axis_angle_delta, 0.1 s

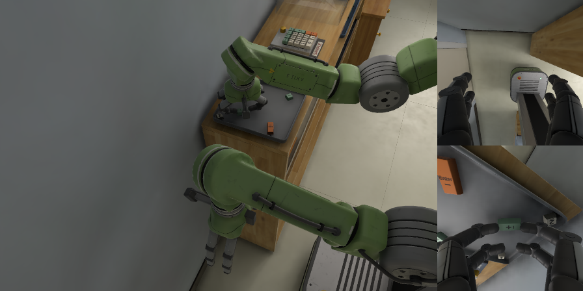R 558 -123 21, 16 -26 -95, 86 52 0, 31, tips 18 -24 130, 18 23 130, -18 17 129, -18 -16 129. L 419 242 62, 0 0 -100, 0 -100 0, 126, tips 18 74 147, 18 -74 147, -18 -74 147, -18 74 147. Base. Camera 284 452 749, 31 -48 -82, -90 -43 -9

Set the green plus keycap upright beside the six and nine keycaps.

right position: 0.3 0.3 1.5; rotation: 0.00 0.01 1.00 12.4; gripper: 1.6; thumb: 0.0 0.3 -0.1; index: 0.0 -0.5 -0.1; middle: 0.0 0.1 0.0; ring: 0.0 -0.1 0.0
left position: 0.0 0.0 0.0; rotation: 0.39 -0.92 0.00 0.1
base: 0.0 0.0 0.0
